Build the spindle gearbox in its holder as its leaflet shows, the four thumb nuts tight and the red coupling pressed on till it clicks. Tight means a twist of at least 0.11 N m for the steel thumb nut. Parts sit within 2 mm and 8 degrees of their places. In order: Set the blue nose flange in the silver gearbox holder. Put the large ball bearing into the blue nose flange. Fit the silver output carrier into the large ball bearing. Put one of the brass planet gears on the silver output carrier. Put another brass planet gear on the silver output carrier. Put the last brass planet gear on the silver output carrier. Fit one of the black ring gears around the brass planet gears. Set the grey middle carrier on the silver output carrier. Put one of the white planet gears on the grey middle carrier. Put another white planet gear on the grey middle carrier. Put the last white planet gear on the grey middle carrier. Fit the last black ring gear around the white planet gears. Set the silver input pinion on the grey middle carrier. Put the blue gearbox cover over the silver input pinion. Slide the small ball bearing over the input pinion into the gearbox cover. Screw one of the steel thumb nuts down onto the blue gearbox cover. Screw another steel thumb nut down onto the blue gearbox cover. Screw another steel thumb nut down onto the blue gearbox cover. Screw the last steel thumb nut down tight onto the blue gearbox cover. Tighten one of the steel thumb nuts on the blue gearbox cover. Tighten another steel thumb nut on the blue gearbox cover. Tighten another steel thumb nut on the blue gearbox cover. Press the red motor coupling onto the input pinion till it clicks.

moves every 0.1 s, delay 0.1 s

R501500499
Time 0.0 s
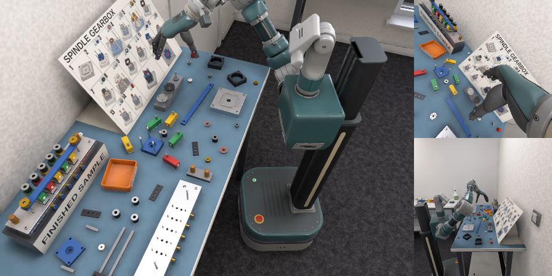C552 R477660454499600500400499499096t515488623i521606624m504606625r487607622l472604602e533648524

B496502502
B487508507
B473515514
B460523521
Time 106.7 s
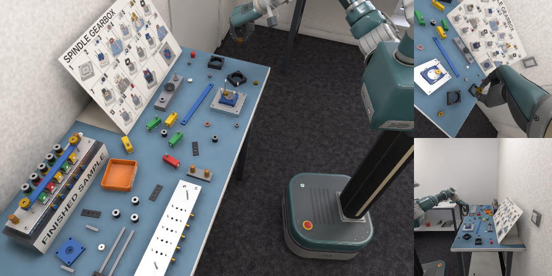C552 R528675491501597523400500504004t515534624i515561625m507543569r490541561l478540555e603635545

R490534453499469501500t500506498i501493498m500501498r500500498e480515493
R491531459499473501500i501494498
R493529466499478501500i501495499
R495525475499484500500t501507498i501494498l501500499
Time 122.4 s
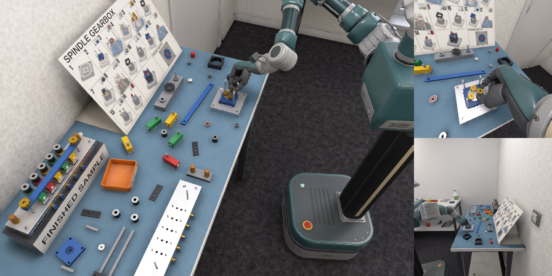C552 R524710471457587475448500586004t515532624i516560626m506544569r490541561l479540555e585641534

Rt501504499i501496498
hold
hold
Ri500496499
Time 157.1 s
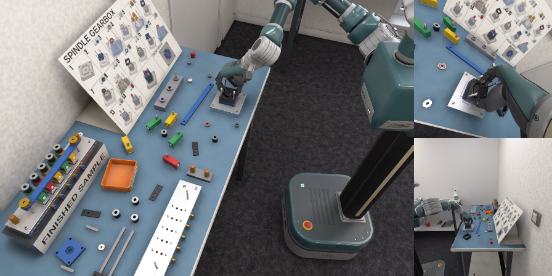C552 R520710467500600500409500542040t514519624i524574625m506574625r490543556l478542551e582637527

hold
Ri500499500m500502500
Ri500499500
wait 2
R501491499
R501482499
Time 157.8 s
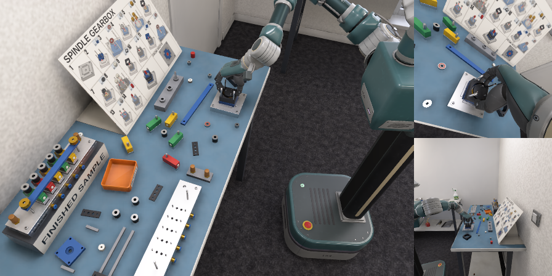C552 R520711467500600500409500542046t514517624i524577625m506578625r490543556l478542551e582637527

R501474499r500498502l500499502
R501472499t501499500r500499504l500499503
R500471499r500497504l501498506
R500473498r500499506l500500504
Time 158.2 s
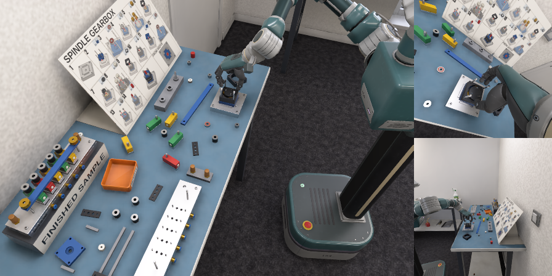C552 R520702467500600500410500543046t514517624i524577625m506578625r490542558l478541552e584633528

R501477498i500501500r500499503l500500502
R501482499r500500502l500500502
R501489499r500500502e504494500
hold
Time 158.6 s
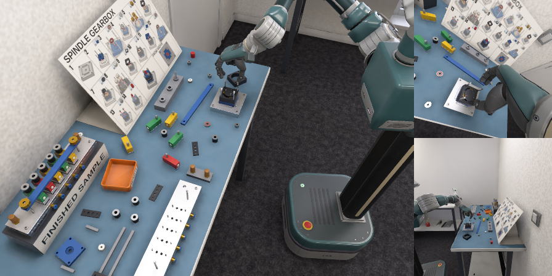C552 R520693467500600500410500543047t515516624i524578625m506578625r490540563l478540557e586630528

Rr500500502l501500501
Rr500500502
Rl500500501
Rt500499500i500501500m500499500
Rt500493501i498508502m499490497
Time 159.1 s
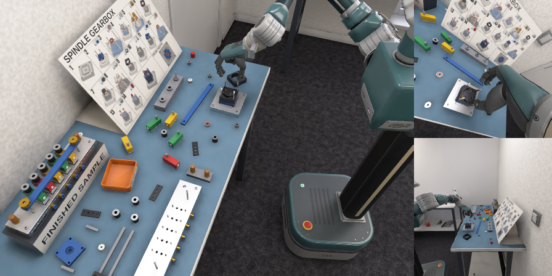C552 R520692467500600500410500543047t515516624i524578625m506578625r490540566l478540559e587629527

Rt500484501i495518501m499472479
Rt500477500i494523499m499471464l501499500
Rt500479498i494518497m500480461
Rm500494475
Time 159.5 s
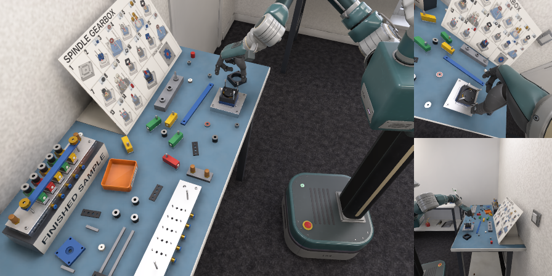C552 R520692467500600500410500543063t515496625i519600626m505548595r490540566l479539559e587629527

Rm501498487l500500501
Rm501499494
hold
B502502500
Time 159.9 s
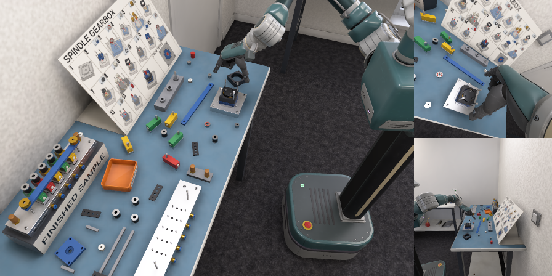C552 R520692467500600500410500543072t515488623i516605624m506544575r490540566l479539560e587629527

Rm500500499 B506507500
B513514499
B520522499
B527530499
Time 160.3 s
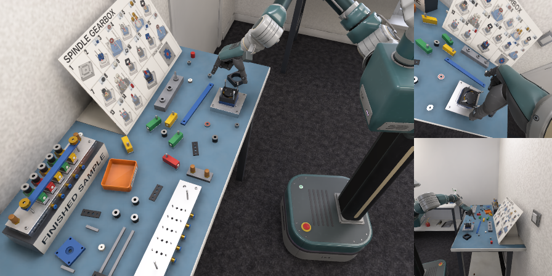C552 R517692465500600500410500543072t515488623i516605624m506544574r490540566l479539560e584629525

B532537498
B537543498
B542548497
B545551498
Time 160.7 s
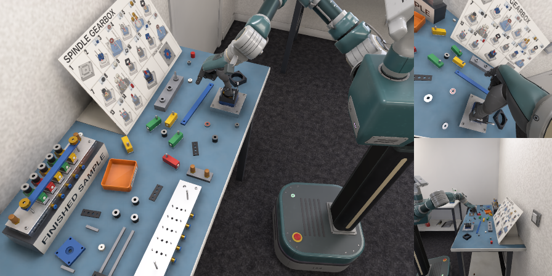C552 R503692451500600500410500543072t515488623i516605624m506544574r490540566l479539560e572629512

B548554497
B549555497
B550556497
B549555497
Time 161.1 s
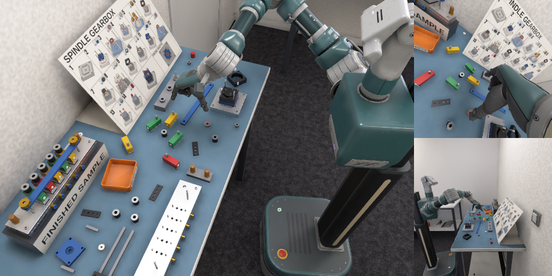C552 R483692432500600500410500544072t515488623i516605624m506544574r490540566l479539560e552629493

B547553498
B545550497
B541546498
B537542498
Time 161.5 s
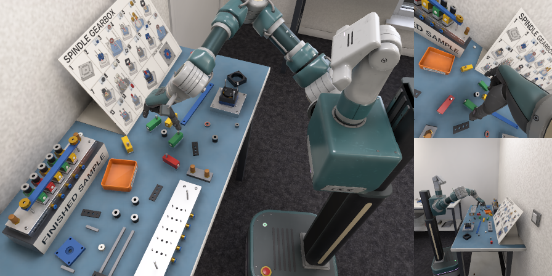C552 R462692413500600500410500545072t515488623i516605624m506544574r490540566l479539560e532629474

B531536498
B525529498
B519521499
B512513500
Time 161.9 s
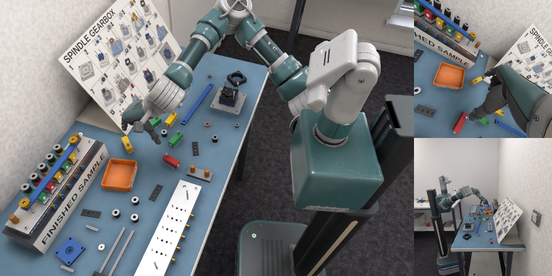C552 R449692401500600500411500545072t515488623i516605624m506544574r490540566l479539560e519629461

B505506500
hold
hold
hold
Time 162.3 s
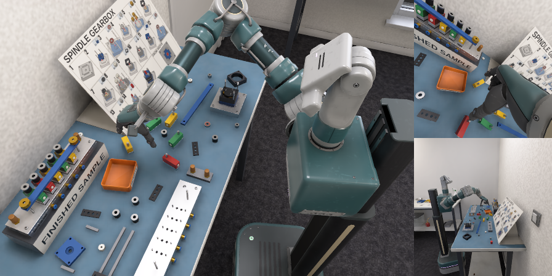C552 R448692399500600500411500545072t515488623i516605624m506544574r490540566l479539560e515629458

hold
hold
hold
hold
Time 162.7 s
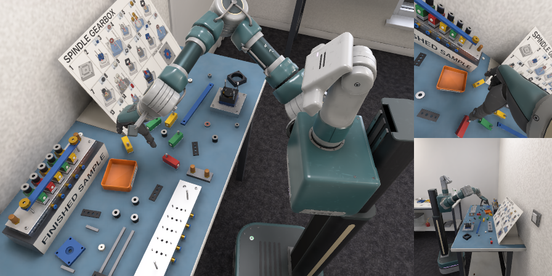C552 R447692399500600500411500545072t515488623i516605624m506544574r490540566l479539560e515629458

hold
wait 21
R492502503501497499500t500511502i499495502
R481505508503494499500t500517502i499489502
R469508514505490498500t500515501i500489501
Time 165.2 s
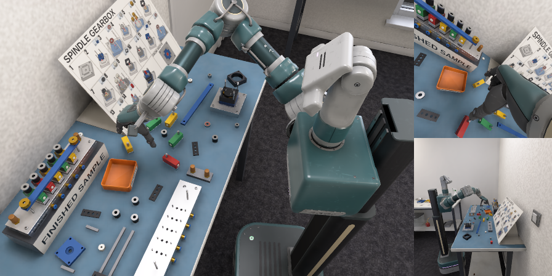C552 R446692400501600501410500544069t515490623i515604624m506544574r490540566l479539560e515629458

R460510517506487498500t500511500i500488500
R451512522507484498500t500510500i500490500
R444515526509482499500t500513500i500489500
R441516528510481500500t500512500i500489500e481519488
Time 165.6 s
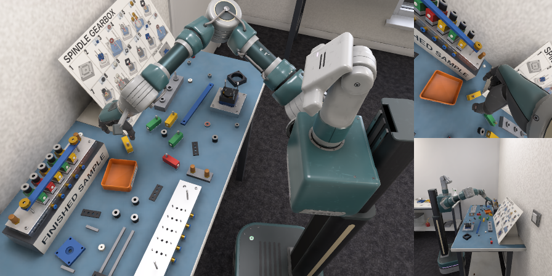C552 R431696407504600509404501528042t515508625i515588626m506544574r490540566l479539560e511635456

R440516528510481500500t500510500i500489500e479521484
R441515527510481501500t500508500i500488500e478524481
R444516526509482502500t500499499i500497499
R451518523508484502500t501505499i501492499m500500499r500500499l500500498
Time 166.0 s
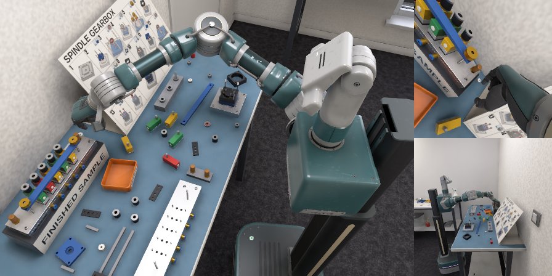C552 R407703419502597523400501503022t515522625i515573626m506543574r490540566l479539560e503643450

R460520519507486502500t500503500i500496500m499500500r499500500l500500499
R471522513505490503500m500500501r500500501
R481522508503493503500t500499500m500500501r500500501
R491518504502497502500t500505499i500494499m500500499r500500499
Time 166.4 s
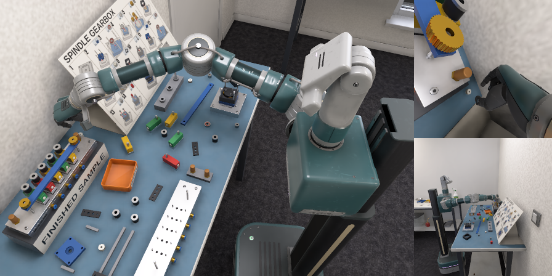C552 R390711428496595532401501484016t515525624i515568625m506543574r490540566l478539559e495654442

R497513501t500501500i500499500m500501500r500500499l501500501
R500506499m500500501
R501503499m500500501r500500501
hold
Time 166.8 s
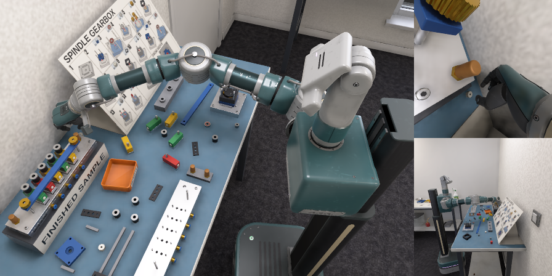C552 R387717429494594533402500481014t515527624i515566625m506544574r490540566l479539560e494659441

R501500499500499500500
hold
hold
hold
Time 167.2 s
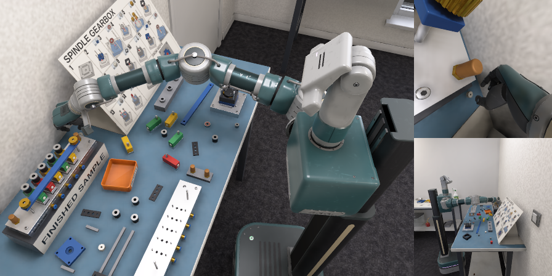C552 R387717429493594533402500480014t515526624i515567626m506543575r490540566l479539560e494659440

hold
R502499499
R505502499
R511508499
R513513499501501500500
R509517499
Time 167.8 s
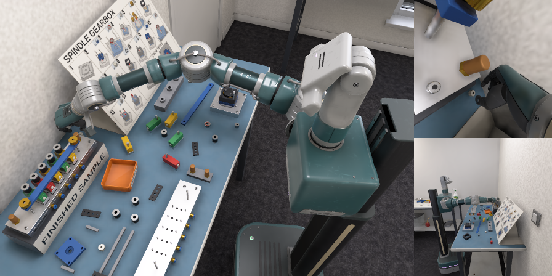C552 R389719429493594533402500480014t515526624i515567626m506543575r490540566l479539560e494659442

R503516498
R501514498
R501507499
hold
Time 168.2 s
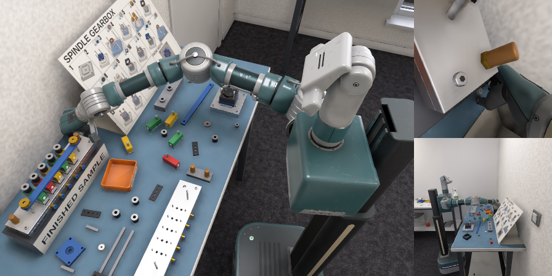C552 R390725429493594534402500481014t515526624i515567625m506543575r490540566l479539560e495661443

R502501499
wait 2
R501500499i499501500
Rt500503500i500497500
R502499499t500505500i500495500
Ri500495500
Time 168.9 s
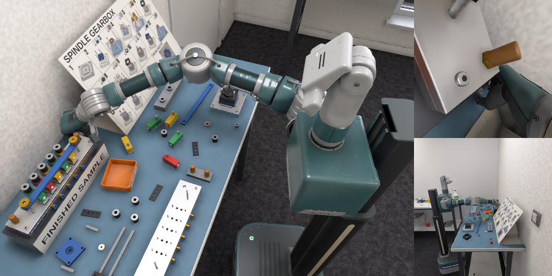C552 R390725429493594534402500481013t515527624i515566626m506543575r490540566l479539560e495661443

Rt500505500i501494500
Rt500502499i501495499r500500499l500500499
Rt500507498i501491497m500500497r500500497l500500498
R501500499i501492498l500500497
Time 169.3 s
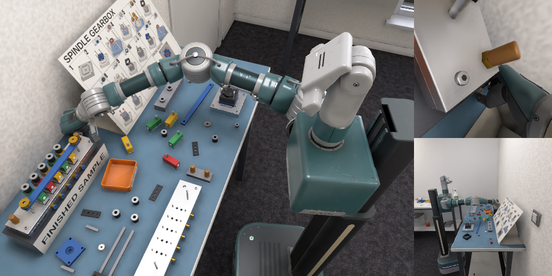C552 R390725429493594534402500481005t515532624i516561626m506543574r490540566l479539559e495661443

Rt500504499i500496499m500500497r500500497
Rm500500497r500500497l500500497
Ri500498499m500500497r500501498l500501498
Rr500501498
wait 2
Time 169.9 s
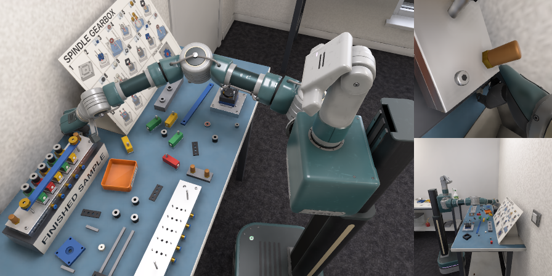C552 R390725429494594534402500481004t515532624i516560625m506544569r490541561l478540555e495661443

Rt501505499i500496499m500500499
R502499499l500500499
Rm500500499
Rm500500499r500501499
Ri501495499
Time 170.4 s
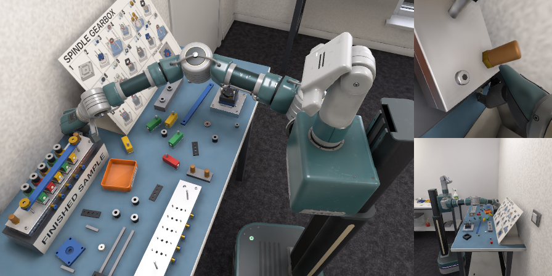C552 R391725429493594534402500481004t515533624i516560625m507544568r490541560l478540554e495661443

Rm500500499
hold
R502495499
R504487499t501505499m500500499r500500499
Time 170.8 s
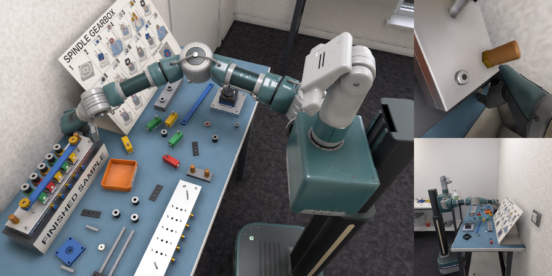C552 R391725429493594534402500481004t515533624i516560625m507544567r490542560l478540554e495661443

R510478498l501501499
R519471497
R529468495
R538464495t500506498i501494498m500500499
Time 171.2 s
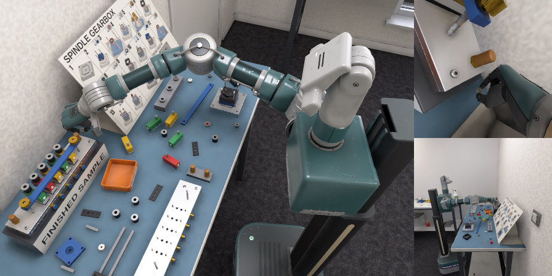C552 R395716428493594534402500481004t516533624i516560625m507544566r490542559l479541553e497655447

R544464494t500507498i501493498r499501499l500500499
R544465494500500499500e526472523
R541469494m500501499
R536473494r500500499
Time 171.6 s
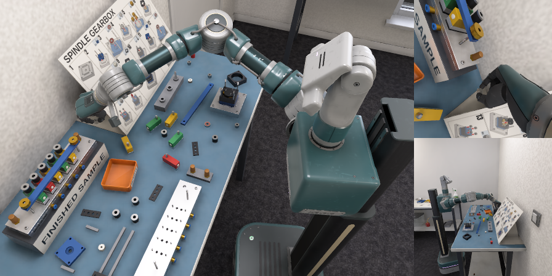C552 R411702427492594534402499481004t515533624i516559625m507544565r490543558l479541553e508644458

R531479495
R527485495
R521492496
R513499497t500504499i500496499
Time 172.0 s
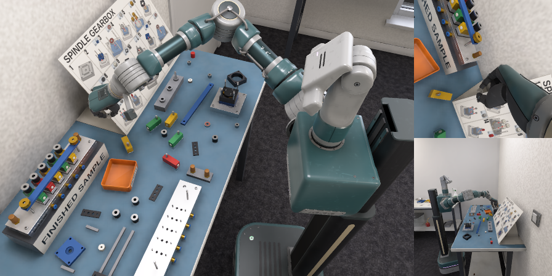C552 R423695425493594534402499481004t515533624i516559625m507545565r490542557l479541552e516638464

R506502498i500497499m500499501r500500501l500500501
R503502499m500499502r500499502l500499502
R502500499m500499502
Rt501503499m500500502
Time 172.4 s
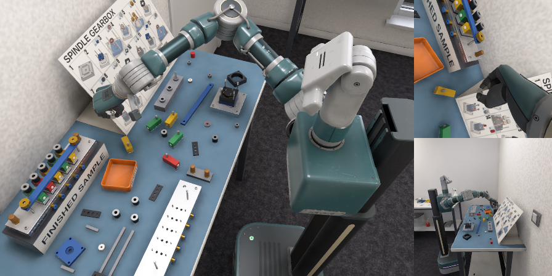C552 R425695425493594534402500481004t515533624i516560625m507544566r490542559l478540554e517638465

hold
hold
R501496499
R501493499
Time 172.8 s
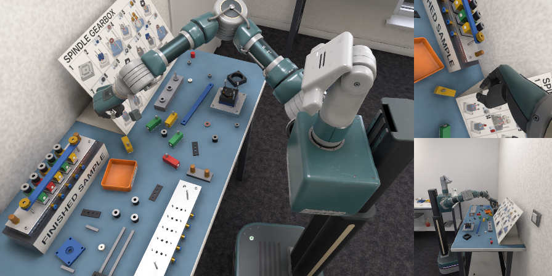C552 R425695425493594534402500481004t516533624i516560625m507544568r490541560l478540554e517638465

R501493499
hold
hold
hold
B499501497
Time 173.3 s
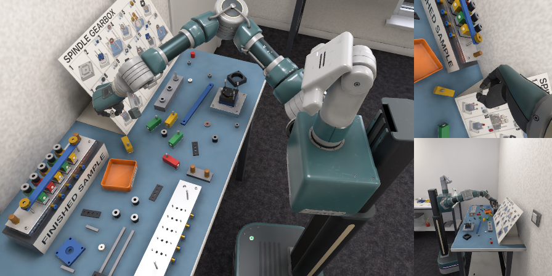C552 R425693425493594534402500481004t516533624i516560625m507544568r490541560l478540554e517637465

B497505487
B495512471
Rt499504499r500500501l501500501 B493520455
B491526442
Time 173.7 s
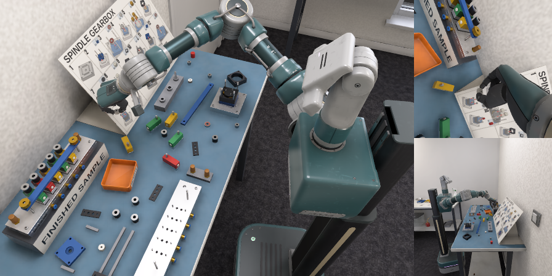C552 R429694430495594534401500486004t516533624i516560625m507544568r490541560l478540554e522637466

B489530432
B489533425
B488535421
B489535420
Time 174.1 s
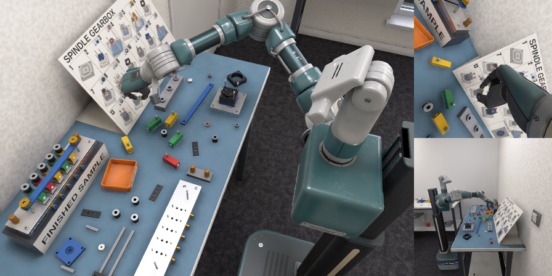C552 R447693445501594535400500505004t515533624i516560625m507544568r490541561l479540555e543637463

B489534423
B490531430
B490526440
B492521452
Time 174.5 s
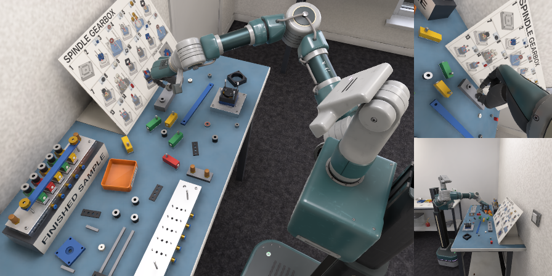C552 R469693457509594533403500526004t515533624i516560625m507544568r490541561l479540555e567637455

B495514466
B497508482
hold
hold
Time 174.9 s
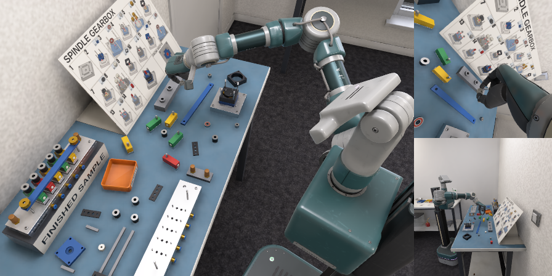C552 R479693462511594533406500534004t515533624i516560625m507544568r490541561l479540555e578637450

hold
hold
R502499498
R510499500500501500500
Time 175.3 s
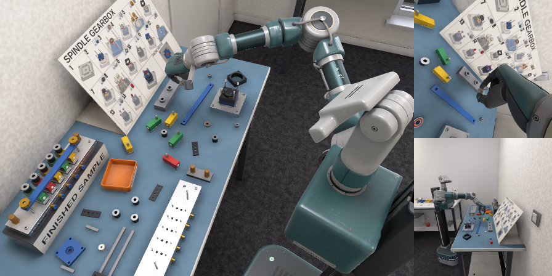C552 R478693462511594533406500533004t515533624i516560625m507544568r490541561l479540555e578637450

R522499503500502500500
R536499506500504500500
R546499507500505500500
R554499509500506500500
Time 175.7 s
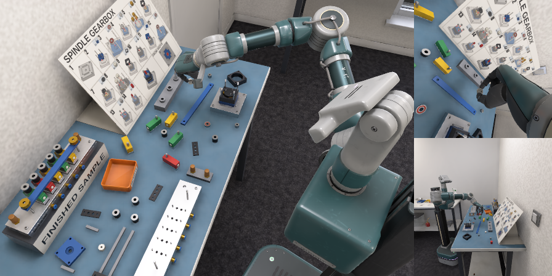C552 R489693464512594532407500537004t515533624i516560625m507544568r490541561l479540555e586638452

R559500510500506500500
R557501510500506499500
R550502508499505499500t501505499i501495498l500500499
R538505506499504499500i501494498m500500499r500500499
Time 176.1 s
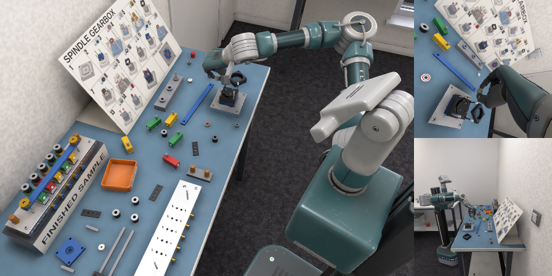C552 R511694468515594531410499544004t515533624i516560625m507544568r490541561l479540555e607643453

R529510504500503499500t501506499r500501498l500501499e527512497
R518511502500502499500t500504499i500496499e516508498
R509510500r499500500
R503506499500501500500m500500501r500499501
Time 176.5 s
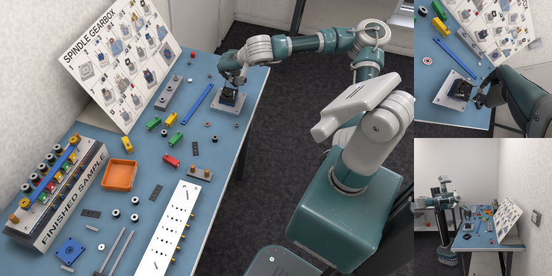C552 R522697470516594530412500548004t515533624i516560625m507544567r490542559l478541554e618648453

R501503499l501499501
hold
R500500499
hold
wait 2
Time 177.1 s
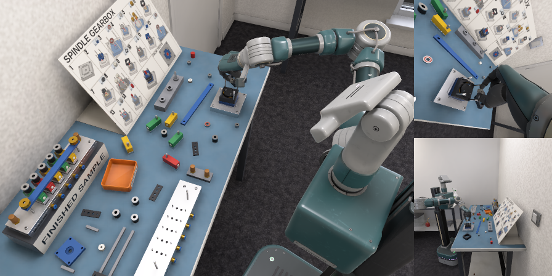C552 R522699470516594530412500548003t515534624i516559625m507544568r490541560l479540555e619649453

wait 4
R501501498503500499500
R502504497506500499500
R502510496508500499500
R502514496508500499500e499512503
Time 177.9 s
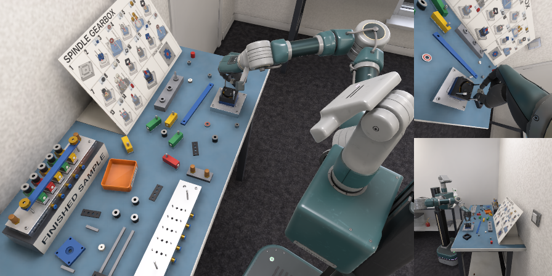C552 R523700470517592534412498548003t515534624i516559625m507544568r490541560l479540555e619649453

R502514497
R502512498503500500500
R501506498501500500500
R500503498
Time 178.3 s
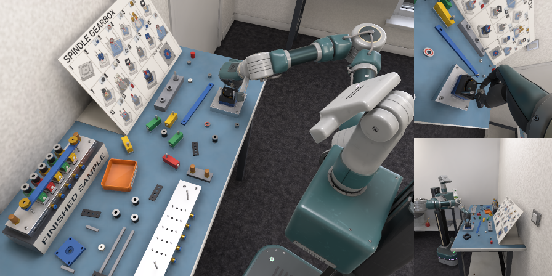C552 R523705470518590541412496548003t515534624i516559625m507544568r490541560l479540555e618653454

hold
hold
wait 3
R501501498
R501503498
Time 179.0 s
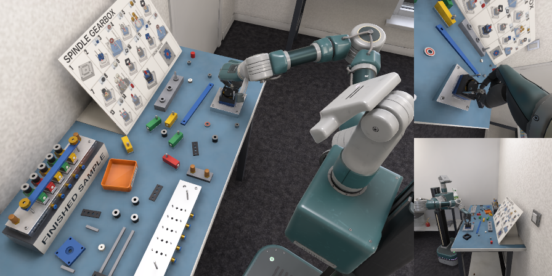C552 R523706470518590540413496548003t515534624i516559625m507544568r490541560l479540555e618653454

R500505498
R500504498
R500504499
R501504499
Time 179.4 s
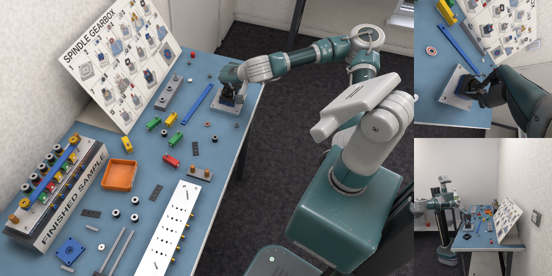C552 R523707470518590540413496548003t515534624i516559625m507544568r490541560l479540555e617653454

hold
hold
hold
hold
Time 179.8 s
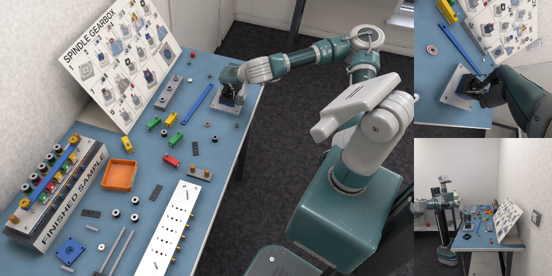C552 R523708470518590540413496548003t515534624i516559625m507544568r490541560l479540555e618654454

hold
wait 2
R498500498
R497500498
hold
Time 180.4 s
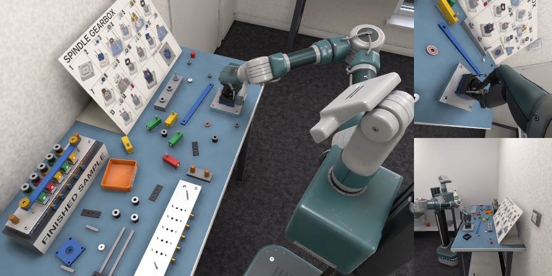C552 R523708470518590540413496548003t515534624i516559625m507544568r490541560l479540555e617654454

Rt501503500i500498500
Rt500501500i500499500
Rt500499500i500501500
R500499498t500498500
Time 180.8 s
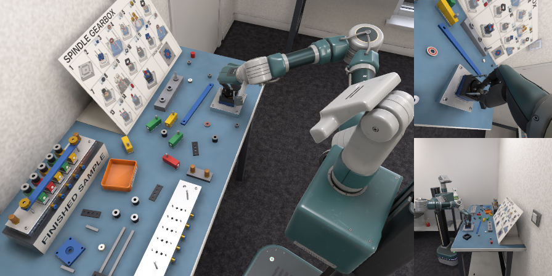C552 R523709470518590540413496548003t515534624i516560625m507544568r490541560l479540555e617653454

Rt500498500i500502500
Rt500497500i500503500
Ri499504500m500500502r500500502l500500502
Rt500498500r500500503l500499502
